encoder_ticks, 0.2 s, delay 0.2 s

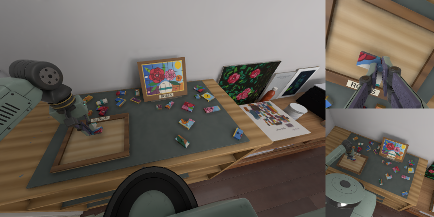R joints -99 103 70 119 68 100 134, 538 236 78, 0 -1 -100, -39 92 0, 9. Torso joints 606. Base. Camera 234 -16 465, 67 -14 -73, -20 -98 0
919,3222,2850,3398,2826,3187,3568,9,606,0,0,2048

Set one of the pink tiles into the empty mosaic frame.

917,3217,2859,3401,2838,3182,3567,0,606,0,0,2048
